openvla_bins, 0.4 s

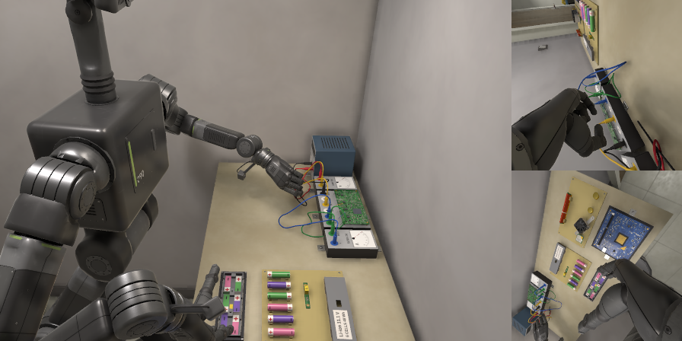R -64 236 732, 33 -22 92, 16 97 17, 96, tips 15 -12 123, 21 106 124, 4 106 125, -13 107 122, -28 104 102. L 151 59 1324, 84 38 39, -16 -52 84, 10, tips 17 -29 107, 18 -65 108, 6 -43 74, -10 -40 66, -22 -39 60. Base. Camera 835, 1 -85 -52

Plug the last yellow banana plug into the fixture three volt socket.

127 128 128 128 128 128 255 128 128 128 128 128 128 128 128 128 128 128 128 128 128 128 107 120 137 112 54 144 75 126 136 128 127 119 127 128 128 128 128 128 128 128 128 128 128 128 128
